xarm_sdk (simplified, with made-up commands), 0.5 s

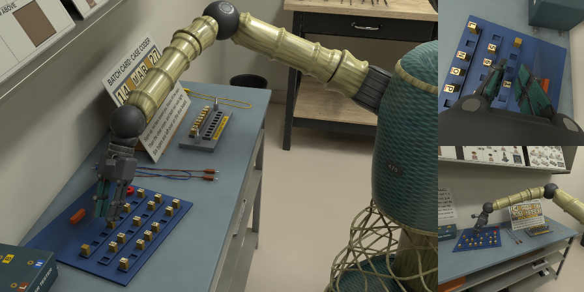R 955 -241 72, 44 29 -85, 55 -83 0, 26. Base. Camera 1295 830 939, -45 -72 -52, -85 53 1
arm.set_servo_cartesian([955.4, -241.0, 71.7, 179.7, -32.1, 33.6])
arm.set_gripper_position(198)
base.move(0.0, 0.0, 0.0)

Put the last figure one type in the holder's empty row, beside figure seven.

arm.set_servo_cartesian([953.4, -244.2, 54.0, 180.2, -31.9, 33.3])
base.move(0.0, 0.2, 0.0)
